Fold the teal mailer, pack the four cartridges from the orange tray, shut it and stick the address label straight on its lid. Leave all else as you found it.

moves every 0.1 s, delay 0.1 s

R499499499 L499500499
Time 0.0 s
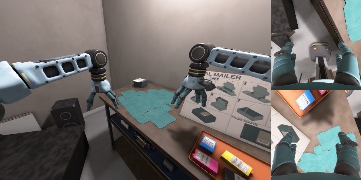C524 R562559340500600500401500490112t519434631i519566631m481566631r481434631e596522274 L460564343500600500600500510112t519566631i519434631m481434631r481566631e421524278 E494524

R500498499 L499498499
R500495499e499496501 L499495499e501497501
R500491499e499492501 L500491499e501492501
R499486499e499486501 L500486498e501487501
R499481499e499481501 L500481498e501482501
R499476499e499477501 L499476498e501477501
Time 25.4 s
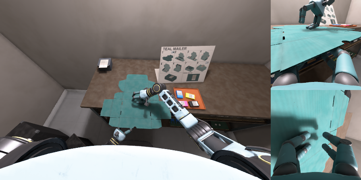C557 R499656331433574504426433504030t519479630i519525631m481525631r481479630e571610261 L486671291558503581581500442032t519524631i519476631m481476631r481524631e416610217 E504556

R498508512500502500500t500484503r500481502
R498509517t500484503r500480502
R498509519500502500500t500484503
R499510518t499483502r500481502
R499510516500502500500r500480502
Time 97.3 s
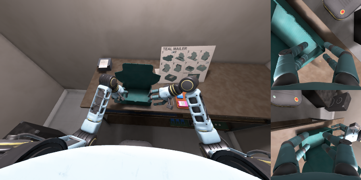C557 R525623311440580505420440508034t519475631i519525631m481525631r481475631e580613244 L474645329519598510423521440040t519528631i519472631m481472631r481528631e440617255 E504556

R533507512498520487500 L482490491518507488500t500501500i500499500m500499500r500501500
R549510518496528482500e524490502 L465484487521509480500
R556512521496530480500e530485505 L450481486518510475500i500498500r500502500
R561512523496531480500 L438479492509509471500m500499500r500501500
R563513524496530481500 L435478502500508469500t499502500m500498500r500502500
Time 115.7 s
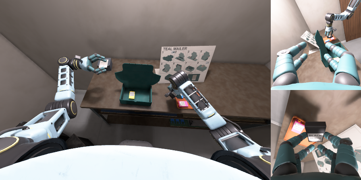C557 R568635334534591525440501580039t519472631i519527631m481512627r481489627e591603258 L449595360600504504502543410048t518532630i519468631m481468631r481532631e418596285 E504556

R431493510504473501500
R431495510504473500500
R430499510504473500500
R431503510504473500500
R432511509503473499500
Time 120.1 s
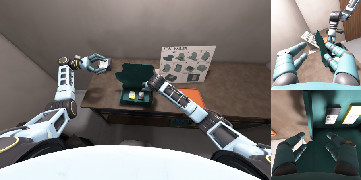C557 R528635342503589546400498510055t519465631i519536631m481536631r481465631e584602267 L449595360600504504502543410048t518532630i519468631m481468631r481532631e418596285 E504556

R572502500t500497500i500503500m500503500r500497500
R572503500500499500500i500502500
R572503502t500497500i500503500m500503500r500497500
R572504503r500498500
R572505504i500502500m500502500r500498500
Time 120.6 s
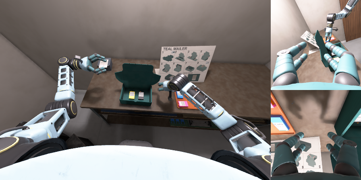C557 R556636342502589546400498509061t519461631i519538631m481539631r481461631e602595257 L449595360600504504502543410048t518532630i519468631m481468631r481532631e418596285 E504556

R572506504
R568509504500500499500
R563514505501500498500
R549514504
R531510502
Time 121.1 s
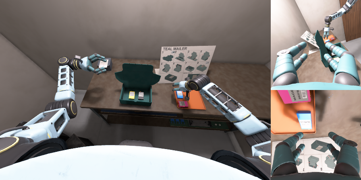C557 R583640344503589546400499508064t519460631i519540631m481540631r481460631e612587249 L449595360600504504502543410048t518532630i519468631m481468631r481532631e418596285 E504556

hold
hold
hold
hold
hold
hold
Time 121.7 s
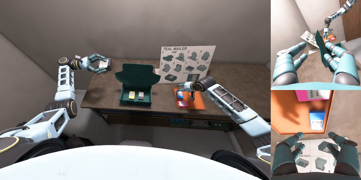C557 R591642345504588546400500509064t519460631i519540631m481540631r481460631e614586247 L449595360600504504502543410048t518532630i519468631m481468631r481532631e418596285 E504556

hold
R498500499
hold
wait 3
R500513499500501500500
R501526498500502500500
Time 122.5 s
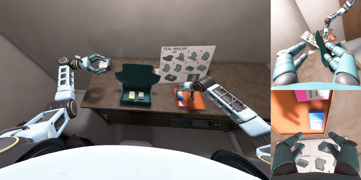C557 R591642345504588546400500509064t519460631i519540631m481540631r481460631e613586247 L449595360600504504502543410048t518532630i519468631m481468631r481532631e418596285 E504556

R501532498
R500527498
R500519498
R501511498t500501500i500499500m500499500r500501500
R503505498t500504500i500493500m500493500r500507500
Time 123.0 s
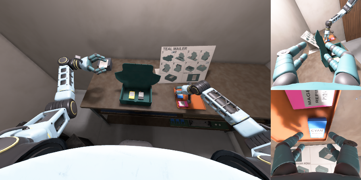C557 R591652345504589546401500510064t519460631i519540631m481540631r481460631e611589247 L449595360600504504502543410048t518532630i519468631m481468631r481532631e418596285 E504556

R506501498t500503500i500497500m500497500r500503500
R509500498t500504500i500495500m500494500r500506500
R509500498t500501500i500501500m500501500r500499500
R506504499i500501500m500501500r500499500
R502507499t500506500i500494500m500494500r500506500
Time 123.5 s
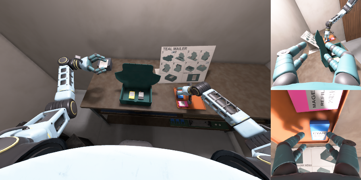C557 R593653344504588546401500510056t519464631i519536631m481535631r481465631e611589247 L449595360600504504502543410048t518532630i519468631m481468631r481532631e418596285 E504556

R499507499t500512500i500499500m500488500r500512500
R498505499t500512500i500501500
Rt500502500i500495500m500497500r500503500
Rt500505498i500486498m500492498r500508498
Rt500508498i500479497m500487497r500513497
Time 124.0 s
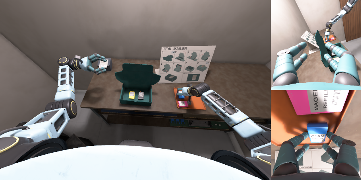C557 R594656344504589546401500510044t519475631i519535631m481526631r481474631e611590247 L449595360600504504502543410048t518532630i519468631m481468631r481532631e418596285 E504556

R500499499t500510498
Rt500510498m500491498r500509498
R500498499
R500492499i500484496
R500483499
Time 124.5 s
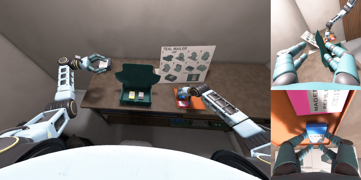C557 R594656344504589546401500510039t519474631i519529631m481514628r481486628e611590247 L449595360600504504502543410048t518532630i519468631m481468631r481532631e418596285 E504556

R500466499
R499455499
R500461499
hold
R499490499
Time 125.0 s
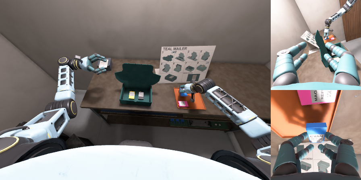C557 R594644344505588547401500510039t519474631i519529631m481513628r481486628e614585246 L449595360600504504502543410048t518532630i519468631m481468631r481532631e418596285 E504556

hold
R500498499
hold
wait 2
R481494499500499500500
R462489498499498501500
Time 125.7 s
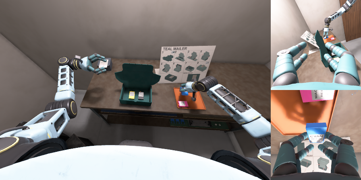C557 R594642344505588546401500510039t519474631i519529631m481513628r481486628e614584246 L449595360600504504502543410048t518532630i519468631m481468631r481532631e418596285 E504556

R443486497
R435487496500498501500
R431488496
R430488496
R430489495
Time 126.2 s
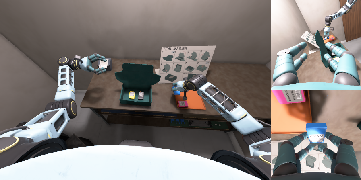C557 R575638344503589546400499508039t519474631i519529631m481513628r481487628e610589251 L449595360600504504502543410048t518532630i519468631m481468631r481532631e418596285 E504556

R430490496
R430491496
R430493496
R430496497
R430499498
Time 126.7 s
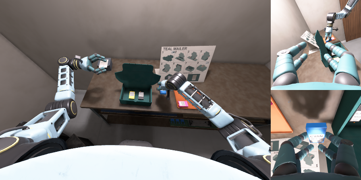C557 R547635343503589546400499508039t519474631i519529631m481513628r481487628e597597261 L449595360600504504502543410048t518532630i519468631m481468631r481532631e418596285 E504556

R430502499
R431505500
R431509501
R432513501500500501500
R433518502
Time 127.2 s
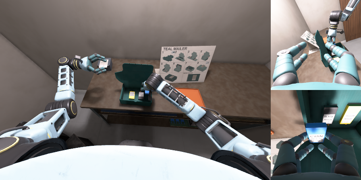C557 R520636343503589546400499508039t519474631i519529631m481513628r481487628e578602271 L449595360600504504502543410048t518532630i519468631m481468631r481532631e418596284 E504556

R436522503
R444528503501500500500
R454531502
R470529501501500499500
R485524500
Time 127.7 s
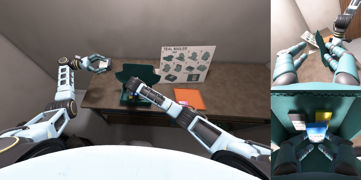C557 R496645345504589546400500509039t519474631i519529631m481513628r481487628e557602275 L449595360600504504502543410048t518532630i519468631m481468631r481532631e418596284 E504556

R496516499
hold
hold
hold
R501500499
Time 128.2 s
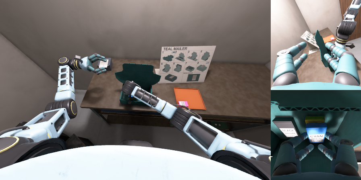C557 R492652345504588546400500509039t519474631i519529631m481513628r481487628e553602275 L449595360600504504502543410048t518532630i519468631m481468631r481532631e418596284 E504556

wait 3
R502499499
hold
R502499499
hold
hold
Rt500504499i500492498
Rt500501500i500501500
Rt500498500i500502500m500502500r500498500
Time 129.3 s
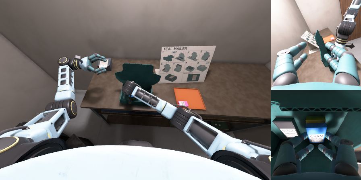C557 R493652345504588546400500508039t519474631i519529631m481513628r481487628e553602275 L449595360600504504502543410048t518532630i519468631m481468631r481532631e418596284 E504556

Rt500496500i500504500m500505500r500495500
Rt500489500i500509500m500516502r500484502
Rm500517503r500483503
Rt500495500i500503500m500515502r500485502
Ri500498500m500510501r500490501
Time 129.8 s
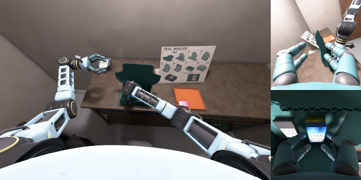C557 R493652345504588546400500508056t519465631i519537631m481524630r481475630e553602275 L449595360600504504502543410048t518532630i519468631m481468631r481532631e418596284 E504556

R508491499499503503500t500501500
R519477499497509507500
R535466498494515512500
R549463495492520514500
R559466493490523515500
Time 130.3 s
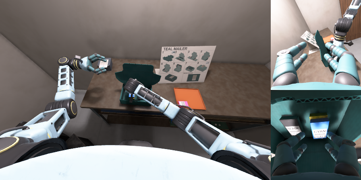C557 R497647345502590544401494516055t519464631i519536632m481534631r481466631e557603274 L449595360600504504502543410048t518532630i519468631m481468631r481532631e419596284 E504556

R565471490490525514500
R568476488490527513500m500502501r500498501
R569481485490528511500
R570486484489528509500t500499500i500501499m500502500r500498500
R570490482489528508500
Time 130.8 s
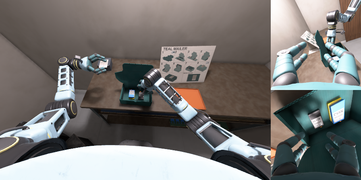C557 R520636341496594533414480548055t519464631i519536632m481535631r481464631e572605268 L449595360600504504502543410048t518532630i519468631m481468631r481532631e418596285 E504556

R571493481490528507500t500497500i500503500m500502500r500498500
R570497480490528505500t500498500i500502500
R570500480490529504500t500497500i500503500m500503500r500497500
R570503480490529503500
R570506480490529502500t500498500i500503500m500503500r500497500
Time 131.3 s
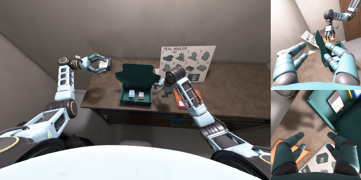C557 R547633334497598521440481578060t519462631i519538631m481538631r481462631e583607259 L449595360600504504502543410048t518532630i519468631m481468631r481532631e418596285 E504556

R570510480491529502500i500502500
R569513480491529501500t500498500i500502500m500502500r500498500
R568516480491529500500
R565520482490530500500
R559524484491531501500
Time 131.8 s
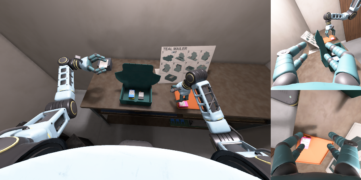C557 R574637327499600510475490596065t519459631i519540631m481540631r481460631e591606250 L449595360600504504502543410048t518532630i519468631m481468631r481532631e418596285 E504556

R546522488492527501500
R529515492
hold
hold
R501500499500501499500
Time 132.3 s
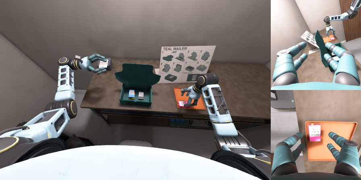C557 R590644322499600500506500600066t519459631i519541631m481541631r481459631e593606247 L449595360600504504502543410048t518532630i519468631m481468631r481532631e418596285 E504556

R500500499
hold
R499507499500499500500
R499520499500498500500
R500529499
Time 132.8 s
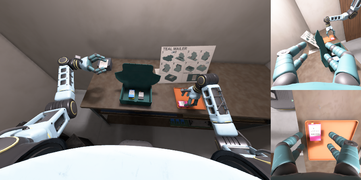C557 R591645322500600500506500600066t519459631i519541631m481541631r481459631e593606247 L449595360600504504502543410048t518532630i519468631m481468631r481532631e418596285 E504556

R500530499500498500500
R500524499
R500515500
R500508501t500503500i500496500m500496500r500504500
R500503505501500500500t500506500i500490500m500490500r500510500
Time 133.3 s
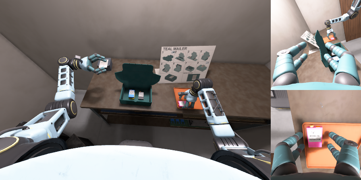C557 R591655322500600499504501600066t519459631i519541631m481541631r481459631e592607246 L449595360600504504502543410048t518532630i519468631m481468631r481532631e418596285 E504556

R500500507t500501500i500497500m500498500r500502500
R501500509t500505499i500492499m500493499r500508499
R501502507t499500500i500502500m500502500r500498500
R500506503t500501500
R500508499t500511500i500490500m500489500r500510500
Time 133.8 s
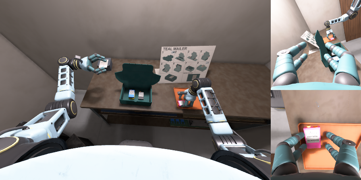C557 R591656325500600500504500600053t519464631i519533631m481534631r481466631e591607248 L449595360600504504502543410048t518532630i519468631m481468631r481532631e418596285 E504556

Rt500503500i500495500m500495500r500505500
R500503498t500505500i500490499m500490499r500510499
Rt500504500i500496500m500496500r500504500
Ri500495500m500499500r500500501
Rt500501500i500499500m500499500r500501500
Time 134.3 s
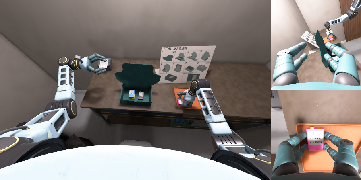C557 R591658325500600500504500600042t518470631i519528631m481528631r481471631e591607248 L449595360600504504502543410048t518532630i519468631m481468631r481532631e418596285 E504556

Rt500503500i500494499m500493499r500507499
Rt500506498i500489497m500488497r500513497
Rt500508498i500486496m500485496r500515496
Rt500508498
R500496499i500487497
R500489499
R500475499
R500459499
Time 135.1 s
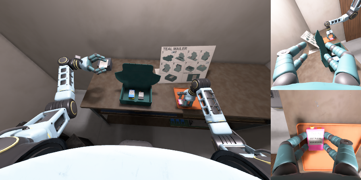C557 R591656325500600500504500600039t519471631i519527631m481527631r481472631e591607248 L449595360600504504502543410048t518532630i519468631m481468631r481532631e418596285 E504556

R500457499
R500468499
R500483499
hold
hold
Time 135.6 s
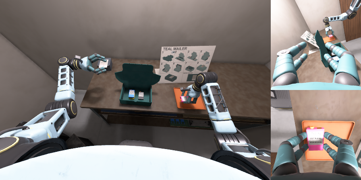C557 R591644325500600500504500600039t519471631i519527631m481527631r481472631e593605250 L449595360600504504502543410048t518532630i519468631m481468631r481532631e418596285 E504556

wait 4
R499500499
hold
hold
R484491504501490501500
R467484508502479502500
R450481512503471503500
R441483514503468503500
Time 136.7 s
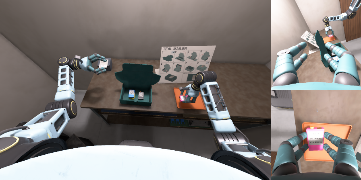C557 R587642326499600501496499600039t519471631i519527631m481527631r481472631e592605251 L449594360600504504502543410048t518532630i519468631m481468631r481532631e418596285 E504556

R436487514503468503500
R434489513504469502500
R434490512504470502500
R433491511504471502500
R433492510503471501500
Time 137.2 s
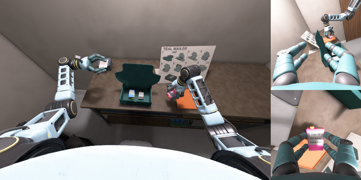C557 R563637332495600504456495589039t519471631i519527631m481527631r481472631e587605259 L449595360600504504502543410048t518532630i519468631m481468631r481532631e418596284 E504556

R433493510502471500500
R433495509501470500500
R432498509501469499500
R433503508500467498500
R434509507500466497500
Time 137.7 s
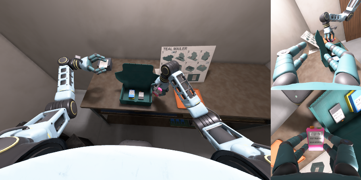C557 R537635336494600504424493565039t519471631i519527631m481527631r481472631e576603270 L449595360600504504502543410048t518532630i519468631m481468631r481532631e418596284 E504556

R439519506499465496500
R447528505499465496500
R461536504499469496500
R475540502500474497500
R488536500500483499500
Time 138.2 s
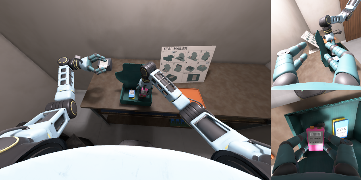C557 R514643339499600500403499524039t519471631i519527631m481527631r481472631e562598279 L449595360600504504502543410048t518532630i519468631m481468631r481532631e418596284 E504556

R496529499
R500518499
hold
hold
hold
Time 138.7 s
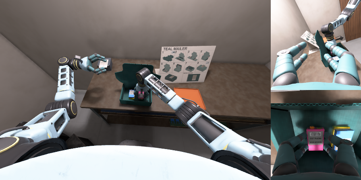C557 R510654340500600500400500509039t519471631i519527631m481527631r481472631e558598279 L449595360600504504502543410048t518532630i519468631m481468631r481532631e418596284 E504556

hold
hold
hold
hold
R502499499
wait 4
